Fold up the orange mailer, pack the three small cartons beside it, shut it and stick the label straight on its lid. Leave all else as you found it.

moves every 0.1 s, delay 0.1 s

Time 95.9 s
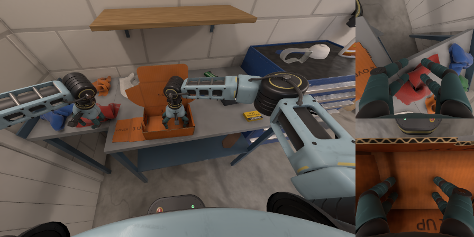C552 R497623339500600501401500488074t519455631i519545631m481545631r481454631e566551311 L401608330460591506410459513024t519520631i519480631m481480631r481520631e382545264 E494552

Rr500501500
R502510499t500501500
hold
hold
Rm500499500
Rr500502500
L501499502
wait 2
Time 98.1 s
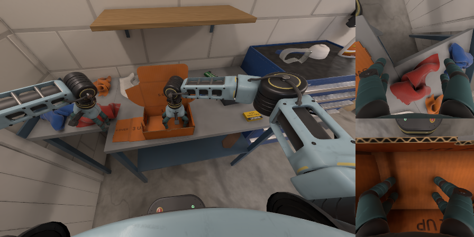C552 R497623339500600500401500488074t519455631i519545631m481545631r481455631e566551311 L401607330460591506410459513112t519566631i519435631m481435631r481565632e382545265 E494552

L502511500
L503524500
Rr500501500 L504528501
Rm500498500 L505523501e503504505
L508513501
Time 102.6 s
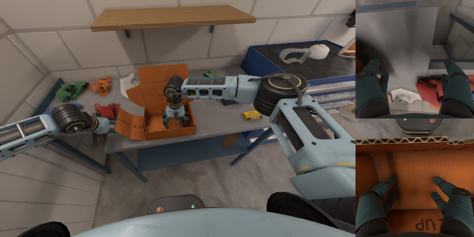C552 R497623340500600500401500487073t519456631i519544631m481544631r481455631e566551311 L421619327499590544401504489112t519566631i519427627m481435632r481566631e374553245 E494552

Rt499502500i500503500 L505504499505499504500i500505503m500498499
L504499502502501499500i500503501
Rm500502500 L507495503501504495500
Ri500504500 L510491505501505491500m500498499
Rm500503500 L512489506501506489500
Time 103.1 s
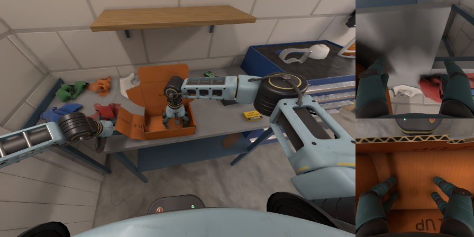C552 R497623339500600500401500487073t519456631i519544631m481544631r481455631e566551311 L424619327499586550401505490112t519566631i519434631m481434631r481566631e374554245 E494552

L515490507500507488500
L518491507498508487500t500498500i500502500m500501500r500498500e500496502
Rt499501500 L519494507492506488500t500496501i500506502m500506502r500494502e502495512
Rm500503500 L518498506486504490500t500491503i500515504m500514504r500486504e505495522
Rt499501501 L515501505482502492500t500482504i500528505m500527504r500472505
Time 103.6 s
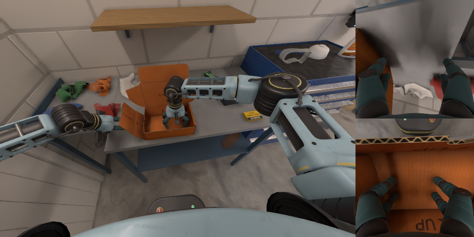C552 R497623340500600500401500488072t518456631i519544631m481544631r481455631e566551311 L431615330520587545403523499110t519563632i519437632m481440633r481562632e374552245 E494552

L512503504482501494500t500476503i500537502m500535501r500463502
Ri500505500m500504500 L509502503482501495500t500478501i500535499m500534498r500465499
Rt500500501 L509502502483501496500t500481498i500529494m500527494r500471494
L510501502485501496500t500486496i500518493m500517493r500482493
L510500502487500496500t500515496i500475497m500472497r500525497
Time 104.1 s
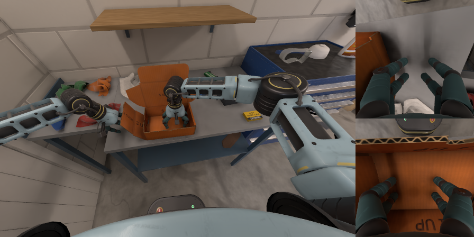C552 R497623339500600500401500488073t518456631i519545631m481544631r481455631e566551311 L436616330530594519405531494035t519532634i519482633m481483633r481518633e378551257 E494552

L509499502491500496500t500516497
Rr500501500 L507499503494500496500t500511497i500476498m500471497r500524497
Rt500499500m500505500r500500499 L507499503496500495500t500498500i500494499m500493499r500506499
Rr500500499 L506500503497500495500t500492500i500508499m500509499r500492499
Rr500499500 L507501503497500495500t500484498i500522497m500524497r500478497
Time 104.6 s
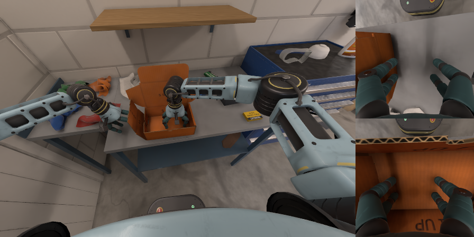C552 R497623339500600500401500487075t518456631i519546631m481544631r481456631e566551311 L440615331537593508408537490067t519542631i519459631m481457630r481541631e381552262 E494552

Ri500502500 L507504503498500495500t500480496i500530493m500531493r500470493
L508506504499500494500t500481495i500529491m500530491r500471491
Rm500506500 L509508504500500493500t500487495i500520491m500521491r500480491
L510507504501500492500t500496496i500507495m500507495r500493495
L511506503501500492500t500520500i500472501m500471501r500528501
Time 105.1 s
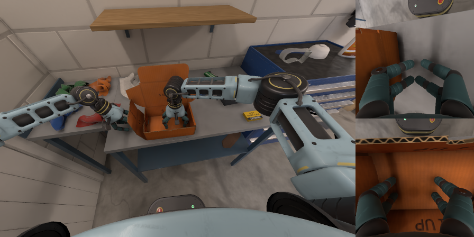C552 R497623339500600500401500487075t518455631i519546631m481544631r481455631e566551311 L443617332546589506412546489008t519517625i519493622m481493622r481507622e381554264 E494552

Rt500499501i500501501 L510504503501500492500t500510490i500480492m500480487r500516490
Rr500501500 L509502504501500492500t500507489i500483490m500481483r500515489
Rm500506500 L506501503501500494500t500500490i500496489m500489480
Rt500499500m500502500r500501500 Lt500499494m500492486
Lm500490493
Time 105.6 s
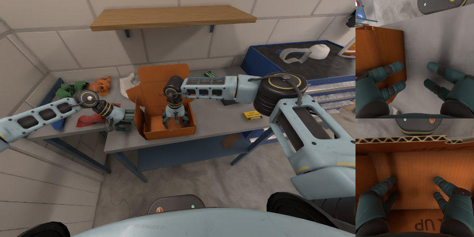C552 R497623339500600500401500487074t518455631i519545631m481549631r481455631e566551311 L447619333556583507418556490040t519529614i519473613m481478606r481526613e382557264 E494552

Rt500503500i500495500m500493500r500506500 Lm500486498
Rt500508500i500488500m500487500r500512500 Lm500485498
Lm500483500
Rt500506500i500491500m500492500r500508500 Lm500482501
Rt500503500i500494500m500496500r500504500 L502501500m500480502
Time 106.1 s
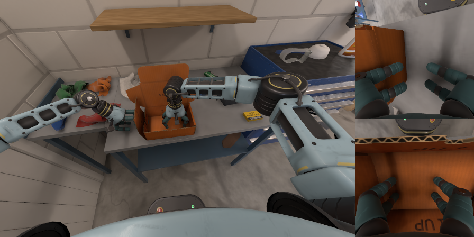C552 R497623339500600500401500487071t518457631i519544631m481543631r481459631e566551311 L447619333556583507418556490038t519527611i519473611m481479604r481527612e382557264 E494552

Rt500501501i500497501m500499501r500501501 Lm500479503
Rt500500501i500499501m500500501r500499501 Lm500479503
Rm500501501 Lm500479502
Rt500499500i500500501m500502500r500498500 Lm500480500
Ri500501500 Lm500481499
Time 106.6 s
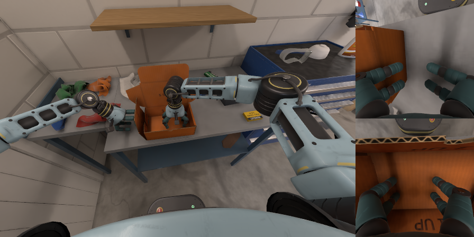C552 R497623339500600500401500487069t519457631i519542631m481542631r481459631e566551311 L447619333556583507418556490038t519527611i519473611m481473611r481527612e382557264 E494552

Rm500503500r500497500
L502499500500501498500
L504497500501501491500m500482498
L506493501502500484500
L508490501502500479500
L509487502502500479500
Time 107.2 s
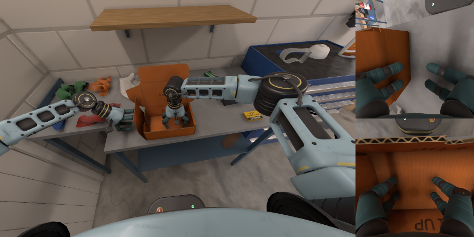C552 R497623339500600500401500487069t519457631i519542631m481542631r481459631e566551311 L449617333566574508426567491038t519527611i519473611m481472612r481527612e381558262 E494552

L511483502502500480500m500483497
Ri500502500 L515481502502500484500
L520483503501500493500m500483498
L523487503500500503500t500499499i500502499m500496499r500499499
L524494503499500513500t500497498i500505498m500503498r500496498e507486517
